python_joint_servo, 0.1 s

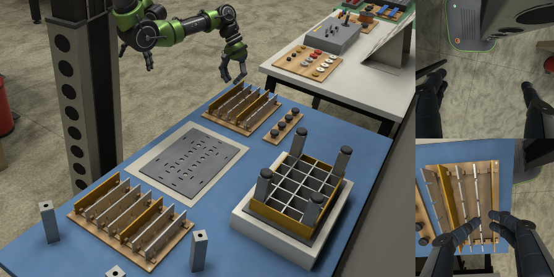R joints -60 16 79 -38 -82 -109, 391 189 130, 0 0 -100, -98 18 0, 13, tips 0 -16 146, 12 15 146, -12 15 146. L joints 3 -62 122 -4 -106 -5, -49 224 78, -10 0 -99, -99 5 10, 126, tips 0 75 145, 12 -74 147, -12 -74 147. Torso joints 788. Base. Camera 727 -1098 822, -24 77 -60, 93 36 9
right.servo_j([-1.050, 0.286, 1.382, -0.659, -1.431, -1.897])
right.gripper.move(0.013)
right.move_thumb(0.000, -0.016, 0.146)
right.move_index(0.012, 0.015, 0.146)
right.move_middle(-0.012, 0.015, 0.146)
left.servo_j([0.045, -1.080, 2.126, -0.071, -1.844, -0.091])
left.gripper.move(0.126)
left.move_thumb(0.000, 0.075, 0.145)
left.move_index(0.012, -0.074, 0.147)
left.move_middle(-0.012, -0.074, 0.147)
torso.move(0.788)
base.move(0.000, 0.000, 0.000)

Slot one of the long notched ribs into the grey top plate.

right.servo_j([-1.040, 0.365, 1.180, -0.674, -1.340, -1.817])
right.gripper.move(0.014)
left.servo_j([0.038, -1.080, 2.126, -0.066, -1.845, -0.085])
